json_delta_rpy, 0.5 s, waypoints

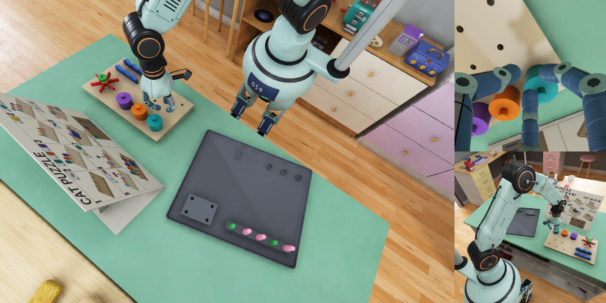R 427 -197 109, -4 2 -100, 90 44 -2, 23, tips 0 -20 146, 17 9 147, -17 10 147. Base. Camera 697 154 688, -41 -13 -90, -57 81 14

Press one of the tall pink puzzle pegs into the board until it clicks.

{"arm": {"position": {"x": 62.9, "y": 185.8, "z": 5.9}, "rotation": {"roll": -0.1, "pitch": -1.7, "yaw": 26.1}, "grip": 0.17, "thumb": {"thumb_x": 0.0, "thumb_y": -0.1, "thumb_z": 0.1}, "index": {"index_x": 0.9, "index_y": 0.3, "index_z": 0.3}, "middle": {"middle_x": -0.7, "middle_y": 0.3, "middle_z": 0.3}}}
